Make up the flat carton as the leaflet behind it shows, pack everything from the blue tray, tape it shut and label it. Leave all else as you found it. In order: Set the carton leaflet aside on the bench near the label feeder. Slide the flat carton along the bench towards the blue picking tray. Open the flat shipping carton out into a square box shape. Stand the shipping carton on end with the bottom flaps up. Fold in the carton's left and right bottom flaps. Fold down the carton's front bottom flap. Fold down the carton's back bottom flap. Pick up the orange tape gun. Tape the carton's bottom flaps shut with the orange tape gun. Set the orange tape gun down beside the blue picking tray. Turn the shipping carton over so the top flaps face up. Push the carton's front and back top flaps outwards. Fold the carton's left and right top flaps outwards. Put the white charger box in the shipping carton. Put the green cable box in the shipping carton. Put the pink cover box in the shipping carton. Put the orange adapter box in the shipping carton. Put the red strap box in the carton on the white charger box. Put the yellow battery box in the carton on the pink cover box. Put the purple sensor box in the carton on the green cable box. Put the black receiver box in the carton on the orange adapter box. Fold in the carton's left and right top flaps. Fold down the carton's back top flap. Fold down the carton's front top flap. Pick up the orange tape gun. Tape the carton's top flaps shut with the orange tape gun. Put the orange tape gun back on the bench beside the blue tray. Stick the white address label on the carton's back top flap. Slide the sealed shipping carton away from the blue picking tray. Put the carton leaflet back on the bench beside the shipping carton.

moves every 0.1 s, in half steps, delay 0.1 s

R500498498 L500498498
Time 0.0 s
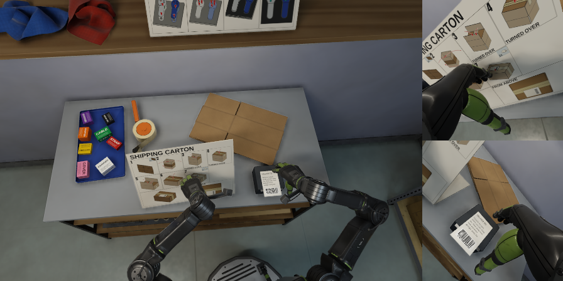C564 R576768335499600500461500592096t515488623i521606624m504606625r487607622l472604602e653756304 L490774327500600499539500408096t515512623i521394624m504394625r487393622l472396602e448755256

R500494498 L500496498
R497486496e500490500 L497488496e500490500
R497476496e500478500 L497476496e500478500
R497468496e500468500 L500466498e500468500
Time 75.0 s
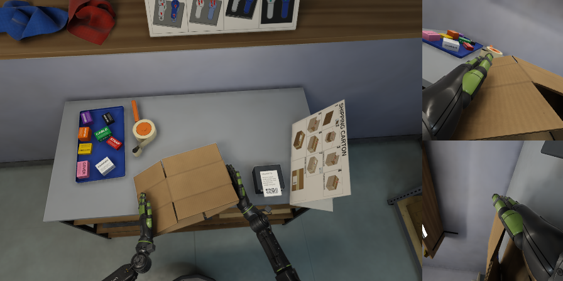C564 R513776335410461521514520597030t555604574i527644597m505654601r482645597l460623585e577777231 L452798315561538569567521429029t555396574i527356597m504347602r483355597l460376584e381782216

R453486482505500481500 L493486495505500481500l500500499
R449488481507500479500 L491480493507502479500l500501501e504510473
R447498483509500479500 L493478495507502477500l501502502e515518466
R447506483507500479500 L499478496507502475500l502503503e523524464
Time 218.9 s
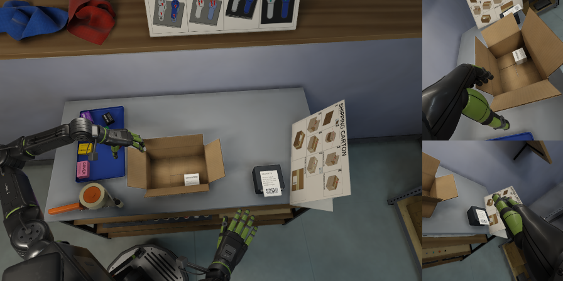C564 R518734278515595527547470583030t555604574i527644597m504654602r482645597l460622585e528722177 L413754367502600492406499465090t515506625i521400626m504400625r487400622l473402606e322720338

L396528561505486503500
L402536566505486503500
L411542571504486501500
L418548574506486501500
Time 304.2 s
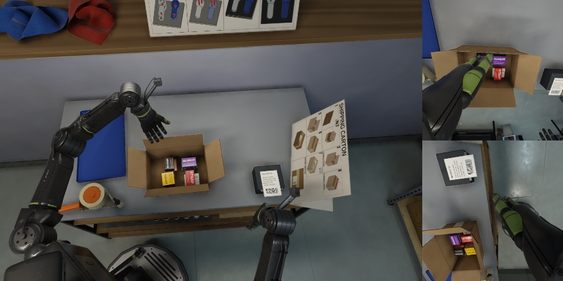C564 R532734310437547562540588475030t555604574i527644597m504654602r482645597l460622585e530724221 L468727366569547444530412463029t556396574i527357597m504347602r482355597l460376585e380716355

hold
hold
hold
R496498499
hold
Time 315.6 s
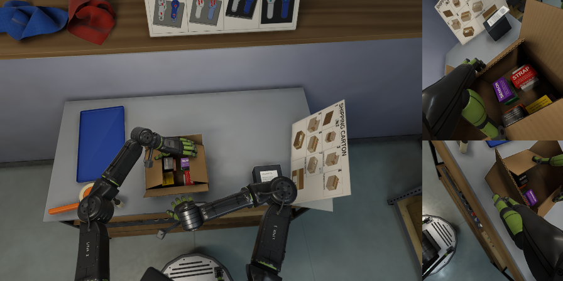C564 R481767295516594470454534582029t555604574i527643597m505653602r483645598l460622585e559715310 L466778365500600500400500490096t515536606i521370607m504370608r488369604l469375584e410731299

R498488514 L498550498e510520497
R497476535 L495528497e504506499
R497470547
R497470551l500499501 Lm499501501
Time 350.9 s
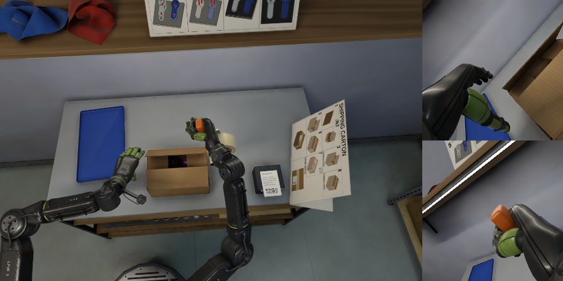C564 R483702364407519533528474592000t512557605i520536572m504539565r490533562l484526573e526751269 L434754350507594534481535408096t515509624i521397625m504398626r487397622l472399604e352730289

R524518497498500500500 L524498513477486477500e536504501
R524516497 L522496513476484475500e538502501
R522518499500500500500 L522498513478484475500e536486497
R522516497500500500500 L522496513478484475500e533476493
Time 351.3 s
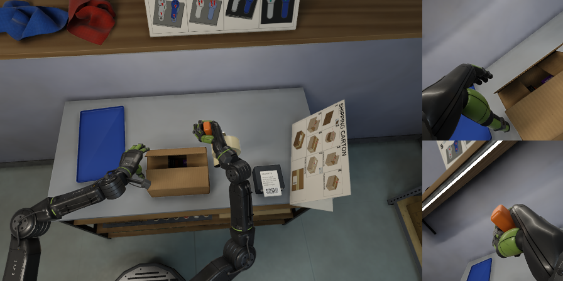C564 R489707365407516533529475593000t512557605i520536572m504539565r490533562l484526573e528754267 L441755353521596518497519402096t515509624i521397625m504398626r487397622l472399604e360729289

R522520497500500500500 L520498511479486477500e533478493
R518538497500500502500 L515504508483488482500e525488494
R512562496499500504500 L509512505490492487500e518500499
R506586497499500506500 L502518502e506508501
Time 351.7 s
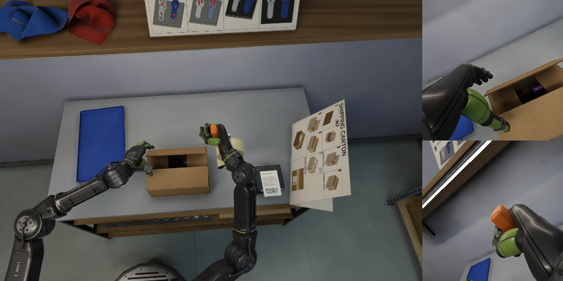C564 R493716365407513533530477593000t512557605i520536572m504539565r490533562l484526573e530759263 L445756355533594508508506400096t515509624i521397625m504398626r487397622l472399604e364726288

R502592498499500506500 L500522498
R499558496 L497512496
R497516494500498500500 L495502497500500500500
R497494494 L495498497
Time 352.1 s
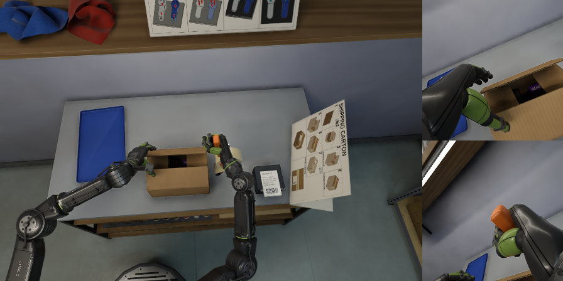C564 R494729365406508533531478593000t512557605i520536572m504539565r490533562l484526573e530767259 L445760355534594508508506400096t515509624i521397625m504398626r487397622l472399604e364727289

R495496497499500496500
hold
hold
hold
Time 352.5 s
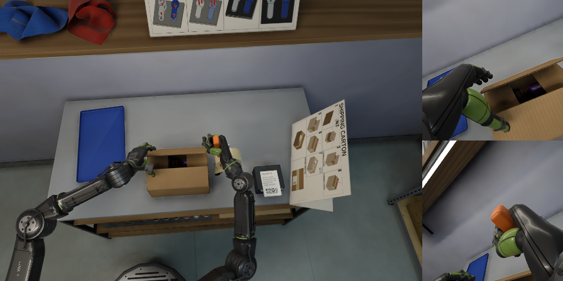C564 R494729365406508533531478593000t512557605i520536572m504539565r490533562l484526573e530767259 L445760355533594508508506400096t515509624i521397625m504398626r487397622l472399604e364727289

hold
R495494497 L495496497
R493494497 L493498495
hold
hold
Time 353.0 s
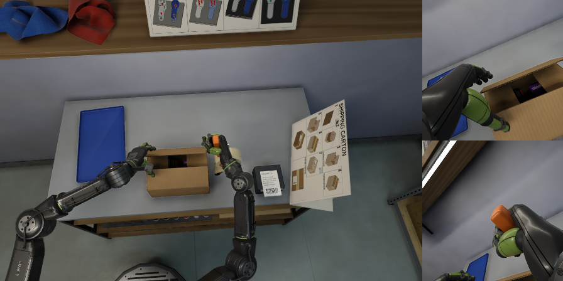C564 R493729365406508533531478593000t512557605i520536572m504539565r490533562l484526573e530767259 L445760355533594508508506400096t515509624i521397625m504398626r487397622l472399604e363727289

L498496498
hold
L497506496t500495501i500505501m500504500r500505500l500503501
L497524496
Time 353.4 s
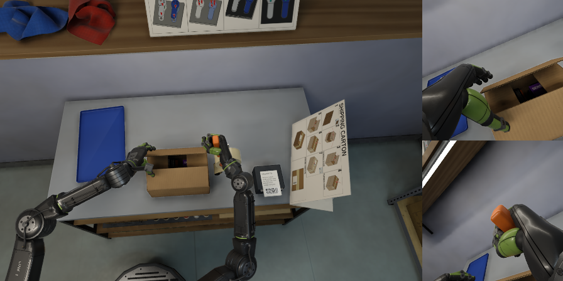C564 R493729365406508533531478593000t512557605i520536572m504539565r490533562l484526573e530767259 L445761355533594508508506400092t515507624i521400625m504399626r488399622l472402605e363728289

L495538497
L495542497498500500500t500494501i500502501m500500499
L497542496t500499500i500501500m500501500
L499544496498502498500t500494501i500502500m500501500r500501500
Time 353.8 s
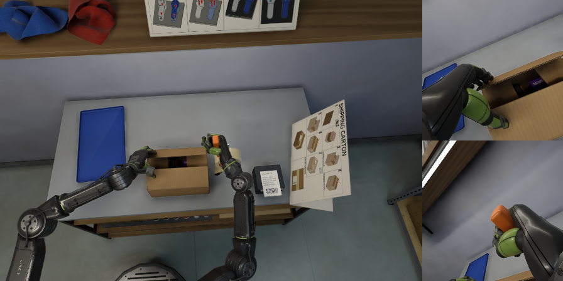C564 R493729365406508533531478593000t512557605i520536572m504539565r490533562l484526573e530767259 L445770355533594507508505400083t515501625i520403626m504401625r488403621l473405607e362732290

L499548496r500502500l499500500
L499552496t499497500i500502500m500502500r499500501l499497499e505520503
L499546496496500501500t499499500e508518503
L499532496t499498500i500503500m500502500
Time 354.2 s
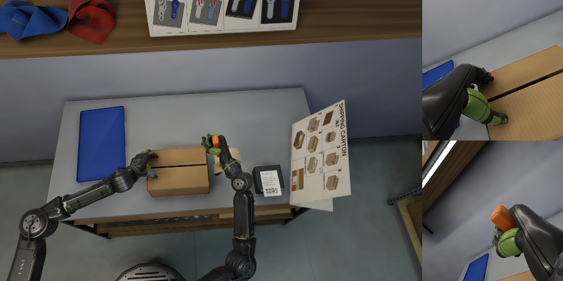C564 R493729365406508533531478593000t512557605i520536572m504539565r490533562l484525573e530767259 L445777355534594507507504400076t516495626i520405626m504403625r489403621l472403606e362736290

Lm500502500l500498499
Lt499501500i501500500m500501500
R498496498 Lt499503499
R492496497500500500500 Lt499505499i500497500m500499500
R479498497499500504500 Lt499506499
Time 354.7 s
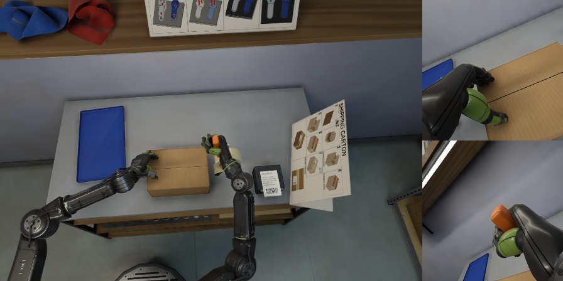C564 R493729365406508533531478593000t512557605i520536572m504539565r490533562l484525573e530768259 L445777355533594507507505400075t516496626i521406626m504405625r489403622l472403606e362736290

R469500498499500506500
R465500499499500508500 Li500499500m500499500
R471500498499500508500
R482498499 Lt499505499
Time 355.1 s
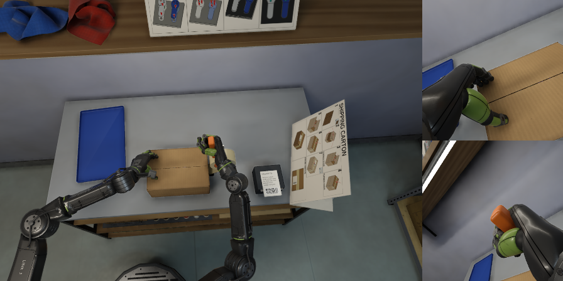C564 R488730365406503533532480593000t511557605i520536572m504539565r490533562l483525573e529769259 L445777355533594507507505400079t516498625i521404626m504404625r489404622l472403606e362736290

Lr499498500
hold
hold
R492496499499500506500
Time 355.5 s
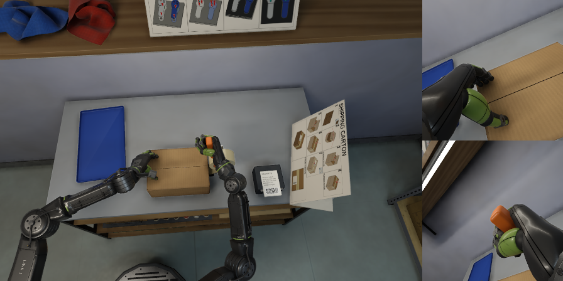C564 R487730365406504533531479593000t511557605i520536572m504539565r490533562l483525573e529769259 L445777355533594507508505400081t517500625i521403626m504403625r489404621l472403606e362736290

R492492499498500502500
R492474499
R494452499 Lt498503500
R494440499
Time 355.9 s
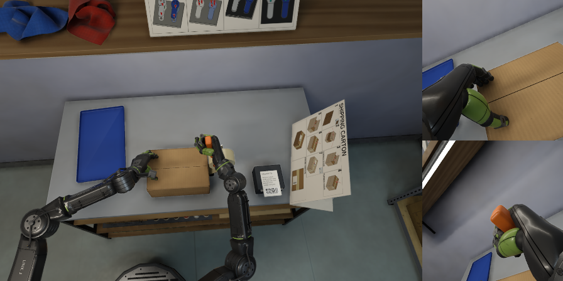C564 R487726365406506533531479593000t511557605i520536572m504540565r490533562l483525573e529766260 L445777355533594507508505400082t517501625i521403626m504403625r489403621l472403606e362736290

R492442499499502504500
R479458497500502500500
R467474497499500494500
R457484498499500490500 Lt499500500
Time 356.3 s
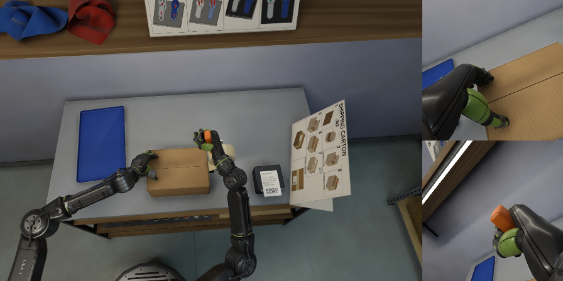C564 R485718364406509533531477592000t511557605i520536572m504540565r490533562l483525573e529761263 L445777355533594507508505400083t516502625i521403626m504403625r489403621l472403606e362736290

R453492499500500488500 Lt499499500i500501500
R455500496500500488500e500490502 Lt499498500
R457506496500500488500e502490500
R459510498500500486500 Lt499499500
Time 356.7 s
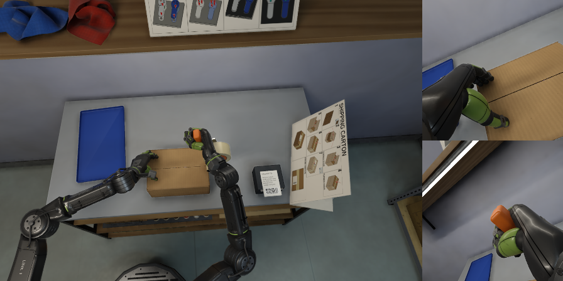C564 R476718364408519533528474592000t512557605i520536572m504540565r490533562l483525573e529758264 L445777355533594507507505400083t516502625i521404626m504403625r489403621l472403606e362736290

R457514498500500486500
R457514498500500486500 Lt499500500i500499500
R457512498500502488500 Lt499501500
R455512498500502488500
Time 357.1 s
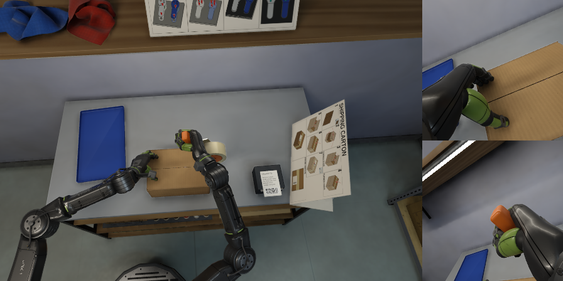C564 R466721363411532534524469592000t512557605i520536572m504540565r490533562l483525573e528757266 L445777355533594507507505400083t516502625i521404626m504403625r489403621l472403606e362736290

R455514498500500488500
R451516497501500490500
R449516497501500490500 Lt499500500
R447516497501500490500
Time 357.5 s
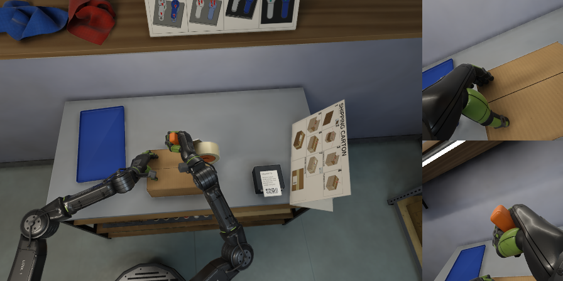C564 R457725363414539534521467592000t513560604i520536572m504540565r490533562l483525573e525756269 L445777355533594507507505400083t517502625i521403626m504403625r489403621l472403606e362736290

R447516497501500490500t505517489m502501498r501504498 Lt499499500i500501500
R447516497499500490500t506518488m503502497r502504499e488496514
R449514497499500492500t506518487m503502495
R469508498499500496500t506519486m503502494r501503497
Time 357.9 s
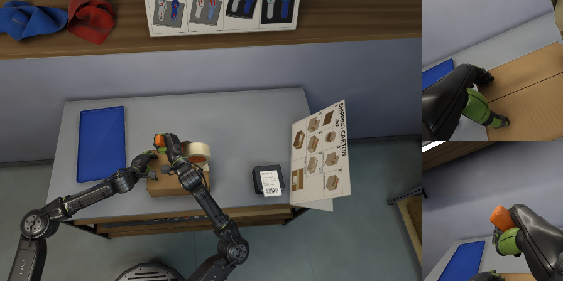C564 R445729362419548534517465592000t514560605i520537572m506540566r492535564l484526573e522755273 L445777355533594507507505400082t517501625i521404626m504403625r489403621l472403606e362737290

R488504500500500500500m502501493r499502495 Lt498500500i500499500
R498500498m500501493r498501494 Lt498501500
hold
R500498500 L499510496
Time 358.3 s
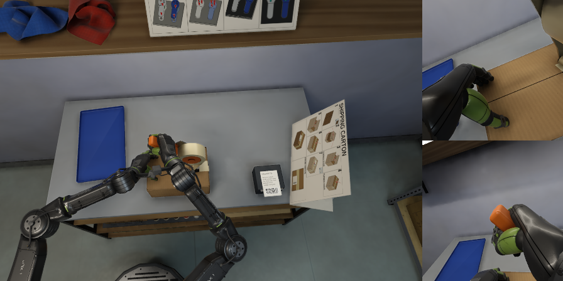C564 R444729362420549534517464592000t514560605i520537572m506540565r491534563l484526573e521755274 L445777355533594507507505400083t516501625i521403626m504403625r489403621l472403606e362737290

Rm498500498r499502496 L504486483500504502500t499503500i500498500m500498500r498498501l500497499
Rt506519486m498500497r499502495 L507462467505506507500t499506499i500496499m500496500r498497500l500496498
Rm497500496 L513456448512510514500t500506499i500495499m500495500r499496500l500495498
Rm498501494r500501494 L517472433515516522500m500496500r500496500e505462493
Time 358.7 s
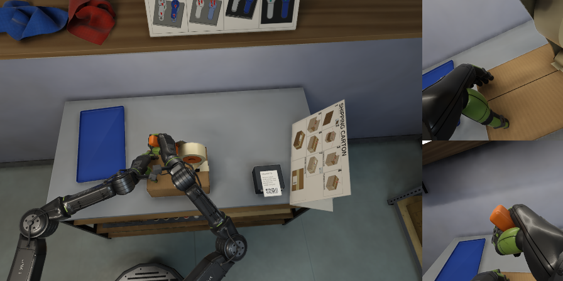C564 R444730363420549534517465592000t514560605i520537572m505540566r490535563l484525573e521755274 L446773351529595509504508400089t515505625i521401626m504400625r488400622l472400605e362732290

Rm499501493r500501493 L518486427518518526500e513462492
Rm501501492r500501492 L518490429520516525500t500501500i500499500e517470492
L519492433519516522500e516490496
L516494439519518520500e516504500
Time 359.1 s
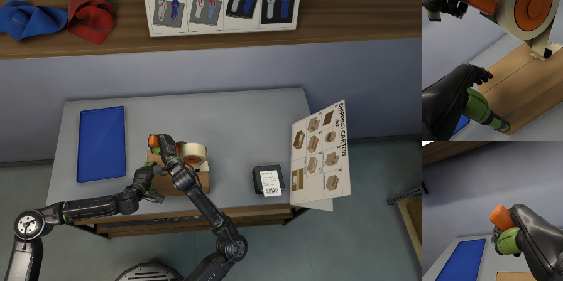C564 R444729362419549534517464592000t515560605i520537572m505540565r491534562l484525573e521755274 L450770336513597520489521403096t515509624i521397625m504398625r488397622l472400605e364726288

L512504456520520511500
L508510473522520501500e489520506
L506516487525520492500e475538510
L505520493525522490500e469544510
